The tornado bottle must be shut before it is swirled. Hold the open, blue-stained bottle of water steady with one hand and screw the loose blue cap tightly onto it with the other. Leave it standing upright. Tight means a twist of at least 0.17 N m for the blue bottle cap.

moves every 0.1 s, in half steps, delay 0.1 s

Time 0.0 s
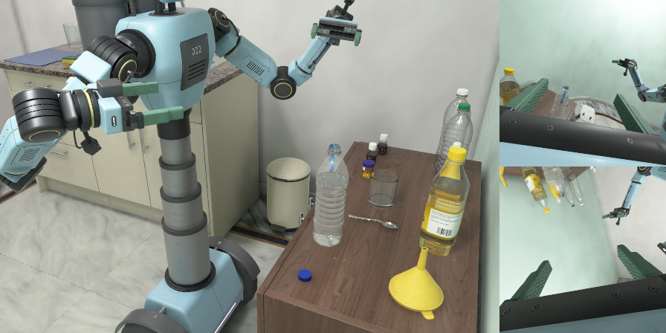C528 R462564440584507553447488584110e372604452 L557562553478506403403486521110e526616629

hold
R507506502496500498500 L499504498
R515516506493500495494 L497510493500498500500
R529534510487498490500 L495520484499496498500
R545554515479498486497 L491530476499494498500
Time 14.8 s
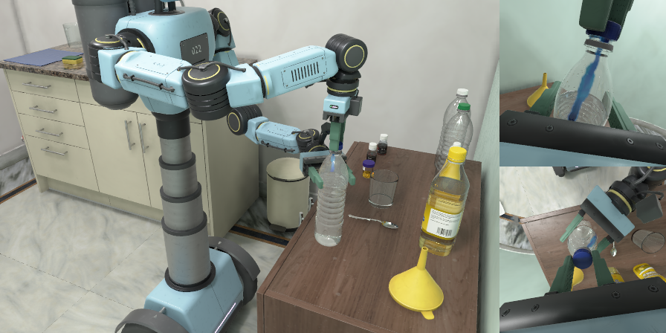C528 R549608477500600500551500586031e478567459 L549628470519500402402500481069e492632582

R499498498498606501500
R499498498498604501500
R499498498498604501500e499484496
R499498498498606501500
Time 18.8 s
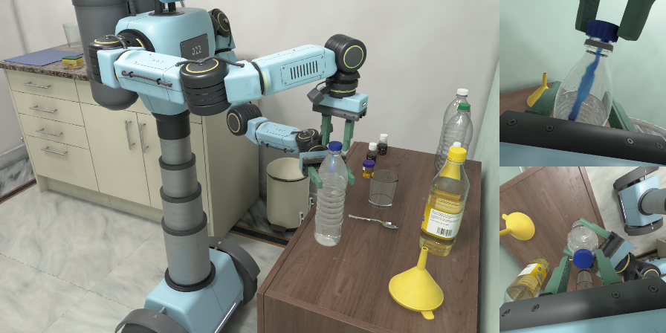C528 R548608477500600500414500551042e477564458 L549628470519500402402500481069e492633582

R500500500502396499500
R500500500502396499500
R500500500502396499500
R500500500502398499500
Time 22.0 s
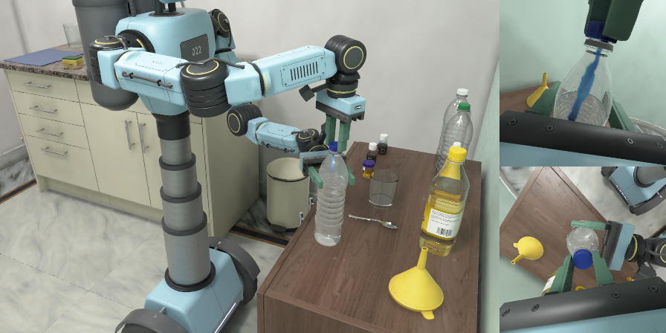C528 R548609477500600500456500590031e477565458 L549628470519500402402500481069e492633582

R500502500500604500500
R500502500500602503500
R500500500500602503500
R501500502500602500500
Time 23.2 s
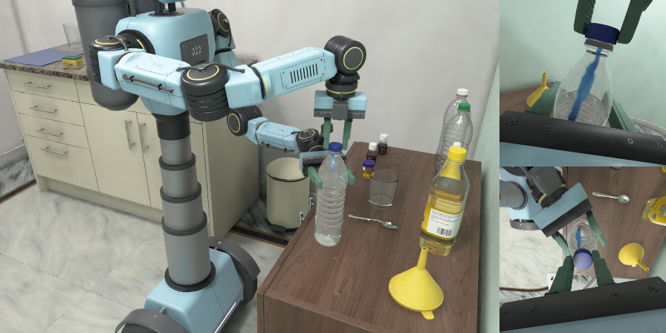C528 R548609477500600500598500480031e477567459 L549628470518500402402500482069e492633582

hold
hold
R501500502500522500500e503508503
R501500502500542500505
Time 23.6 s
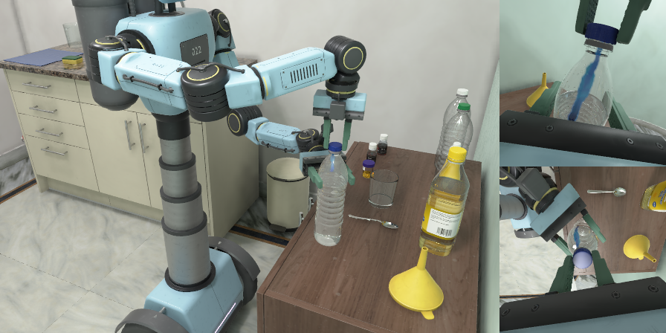C528 R548609477500600500596500472031e477568458 L549628470518500402402500482069e492633582

R501500502500538500500
R501502502500524500500
R501502502500514500500
hold
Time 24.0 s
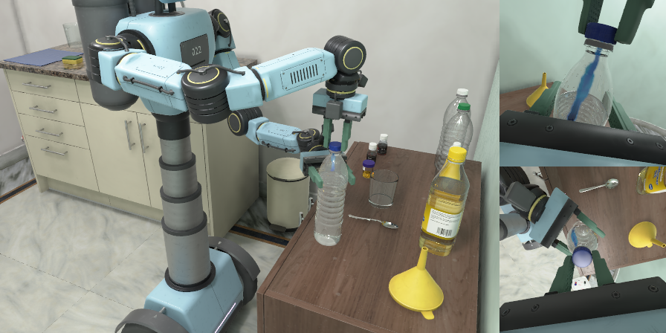C528 R548609477500600500587500451031e477569459 L549628470518500402402499482070e492633582

hold
hold
hold
R501502502500502500527 L499500498502498499528
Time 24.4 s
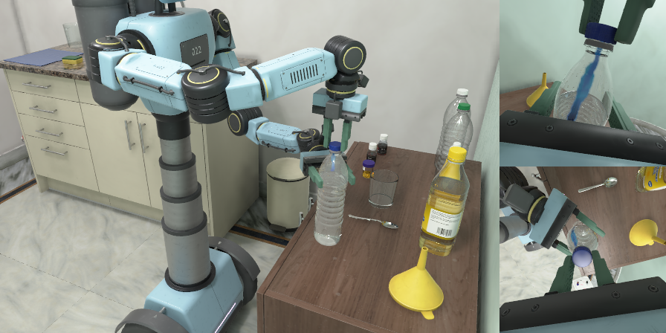C528 R548609477500600500586500449031e477569459 L549628470518500402402499482070e492633582

hold
hold
hold
hold
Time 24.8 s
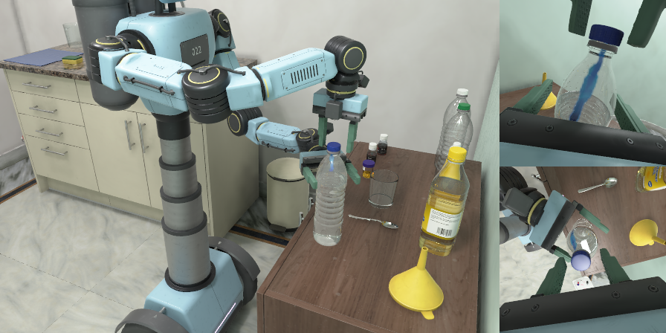C528 R548609478500600500586500448058e478569459 L549628470518501402402500482098e492633582

hold
R499492498 L499500506500500500509
R499478498 L497500515
R493458501500498497508 L492500535
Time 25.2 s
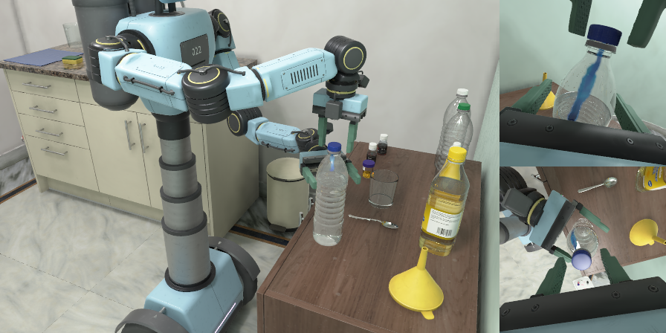C528 R548608477500600500585500448058e478569459 L549628470518501402402500482106e492633583

R484442505499492493500e482462478 L488498558e492514522
R469440507496486485508e467464462 L485494574e473528558
R458454508494480479500e453482451 L483492578e476532566
R449474510492478478505 L482492576500500500503
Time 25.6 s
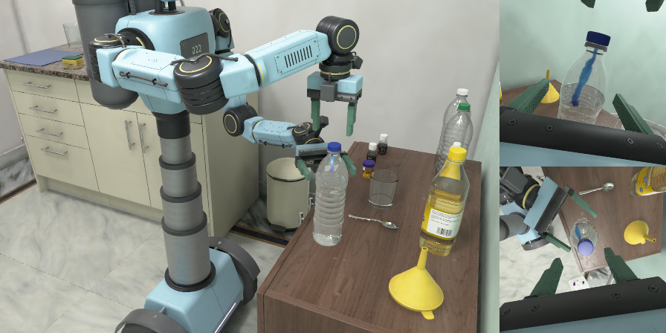C528 R545597478506600498588494453070e474562454 L547628482519501402402500481107e487637591

R448480512491476476500 L487484573
R446490513490476478504 L489488563
R446494513488478479500 L491490543
R455498511491482482500 L495494522
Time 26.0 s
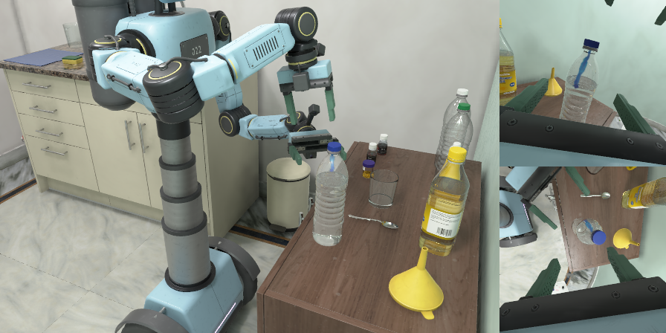C528 R533593481524597494592476470079e462563443 L544626498519501402402500481110e483642604

R468500505493486488500
R483500504496492495500
hold
R498500501500500500500
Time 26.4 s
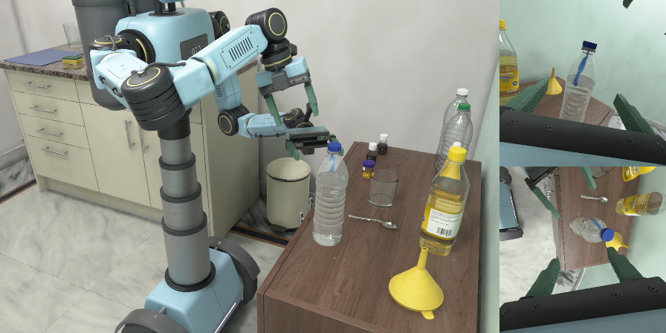C528 R526593483534594492592465482079e455564439 L543625500519501402402500481110e482643607

hold
hold
hold
hold
hold
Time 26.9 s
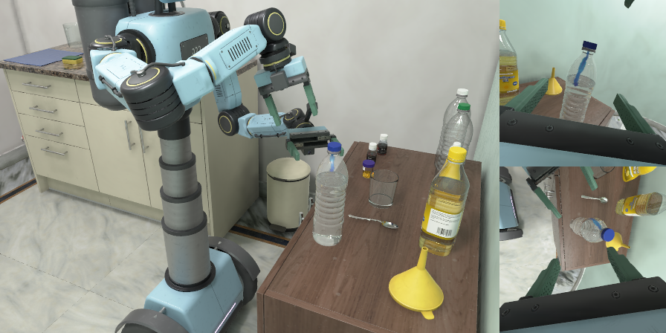C528 R525593483534594492592465482079e454564439 L543625500519501402402500481110e482643607

hold
hold
hold
hold
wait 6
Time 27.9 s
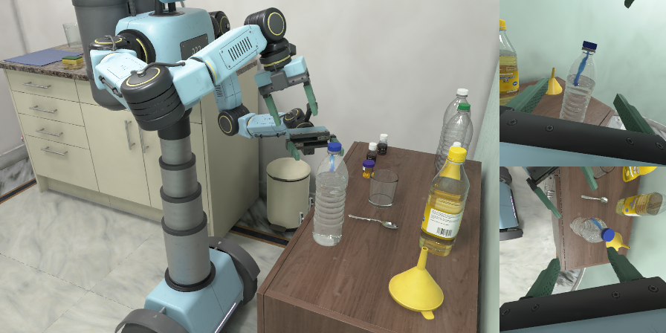C528 R525593483534594492592465482079e454564439 L543625500519501402402500481110e482643607

hold
hold
hold
hold
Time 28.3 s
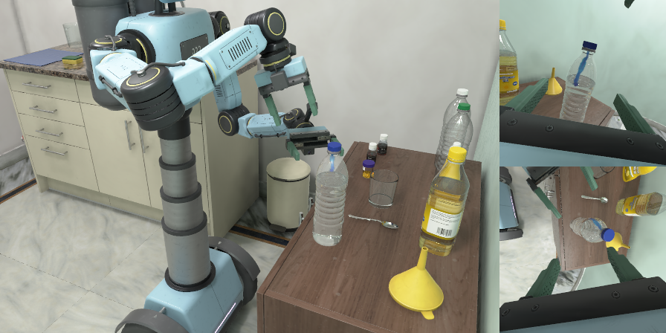C528 R525593483534594492592465482079e454564439 L543625500519501402402500481110e482643607

done
